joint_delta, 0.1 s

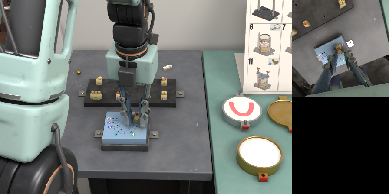R joints 5 27 4 122 -4 31 0, 430 -8 60, -1 0 -100, 4 -100 0, 21. Torso joints 403. Base. Camera -218 -236 701, 73 23 -65, 27 -96 -3

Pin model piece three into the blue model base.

R501483502498502519498500 B500500500
